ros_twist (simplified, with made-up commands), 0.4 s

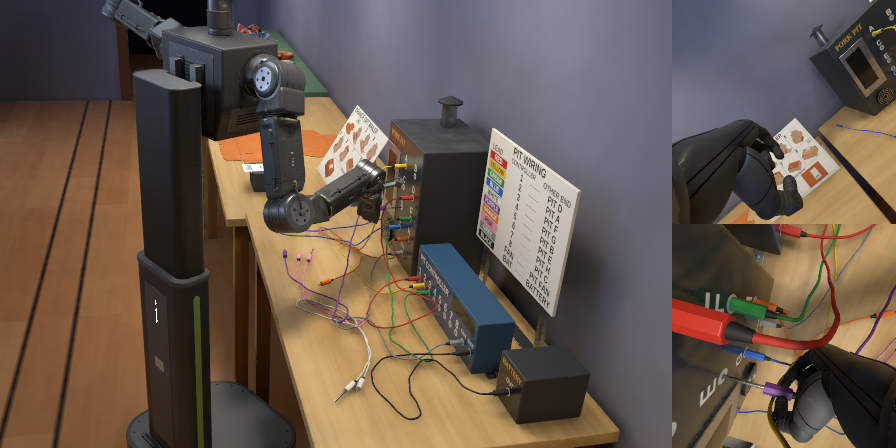R 425 -234 163, 80 51 -33, -29 -16 -94, 2, tips 13 28 91, 15 47 93, 5 38 52, -9 36 47, -19 35 42. L 401 299 353, 29 -17 -94, -82 47 -34, 13, tips 14 -22 90, 14 -58 92, 5 -37 62, -8 -34 55, -18 -33 50. Base. Camera -1005 -1518 994, 64 65 -42, 73 -68 5

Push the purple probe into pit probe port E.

right_twist: {linear: {x: 0.016, y: -0.010, z: 0.001}, angular: {x: 0.01, y: 0.03, z: 0.02}}
right_gripper: {position: 0.000}
right_thumb: {thumb_x: 0.000, thumb_y: 0.000, thumb_z: 0.000}
right_index: {index_x: 0.000, index_y: 0.000, index_z: 0.000}
right_middle: {middle_x: 0.000, middle_y: 0.000, middle_z: 0.000}
right_ring: {ring_x: 0.000, ring_y: 0.000, ring_z: 0.000}
right_little: {little_x: 0.000, little_y: 0.000, little_z: 0.000}
left_twist: {linear: {x: 0.000, y: 0.000, z: 0.000}, angular: {x: 0.00, y: 0.00, z: 0.00}}
left_gripper: {position: 0.013}
left_thumb: {thumb_x: 0.000, thumb_y: 0.000, thumb_z: 0.000}
left_index: {index_x: 0.000, index_y: 0.000, index_z: 0.000}
left_middle: {middle_x: 0.000, middle_y: 0.000, middle_z: 0.000}
left_ring: {ring_x: 0.000, ring_y: 0.000, ring_z: 0.000}
left_little: {little_x: 0.000, little_y: 0.000, little_z: 0.000}
cmd_vel: {linear: {x: 0.000, y: 0.000}, angular: {z: 0.000}}
